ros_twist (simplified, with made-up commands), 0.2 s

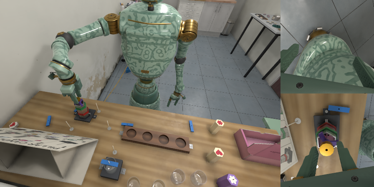R 540 -307 997, 0 0 -100, -98 -19 0, 38. L 39 289 473, 39 -18 -90, 61 -68 40, 110. Base. Camera 932 89 1522, -68 -10 -72, -18 98 3

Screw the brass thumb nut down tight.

right_twist: {linear: {x: -0.001, y: -0.002, z: -0.001}, angular: {x: 0.00, y: 0.01, z: 2.04}}
right_gripper: {position: 0.038}
left_twist: {linear: {x: 0.000, y: 0.000, z: 0.000}, angular: {x: 0.00, y: 0.00, z: 0.00}}
left_gripper: {position: 0.110}
cmd_vel: {linear: {x: 0.000, y: 0.000}, angular: {z: 0.00}}
